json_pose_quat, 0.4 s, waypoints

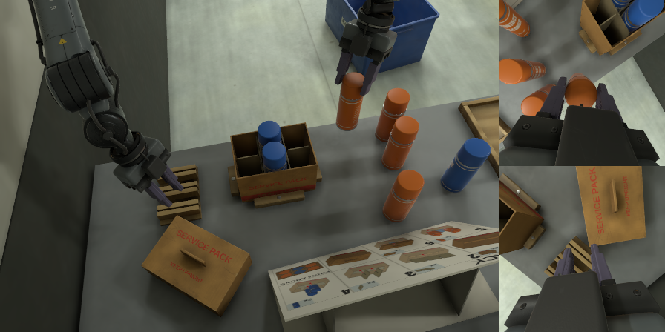R 650 -308 145, 21 27 -94, 78 -62 0, 30. L 485 118 197, 26 -27 -93, -71 -70 0, 51. Base. Camera 1050 -126 819, -54 -1 -84, 14 98 -10
{"right": {"position": [0.650, -0.308, 0.145], "rotation": [0.077, -0.886, -0.429, -0.156], "gripper": 0.030}, "left": {"position": [0.485, 0.118, 0.197], "rotation": [0.075, 0.906, -0.377, 0.175], "gripper": 0.051}, "base": [0.000, 0.000, 0.000]}

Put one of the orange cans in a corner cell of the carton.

{"left": {"position": [0.493, 0.088, 0.283], "gripper": 0.041}}
